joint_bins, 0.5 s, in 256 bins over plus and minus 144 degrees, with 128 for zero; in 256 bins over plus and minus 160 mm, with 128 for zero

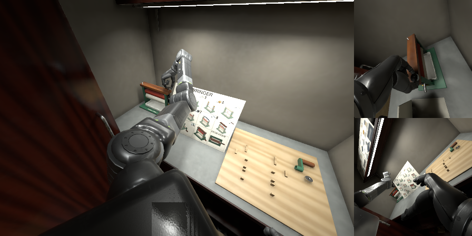R joints -31 12 -3 138 -86 58 -163, 198 -21 182, -28 96 6, 96 27 3, 96, tips 15 -12 123, 21 106 124, 4 106 125, -13 107 122, -28 104 102. L joints 71 39 43 44 -68 -99 64, 318 774 212, 1 0 -100, 74 -67 0, 11, tips 15 -28 124, 15 -65 125, 7 -43 71, -10 -40 63, -21 -39 58. Torso joints 390. Base. Head 63 41. Camera 28 78 590, 34 67 -66, 89 -45 0

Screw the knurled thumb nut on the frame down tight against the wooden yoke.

128 128 128 128 128 128 128 255 128 128 128 128 128 128 128 128 128 128 128 128 128 128 128 117 125 137 152 153 136 77 0 128 128 128 128 129 128 128 128 125 128 128 125 128 128 126 128 128 128 128 128 128
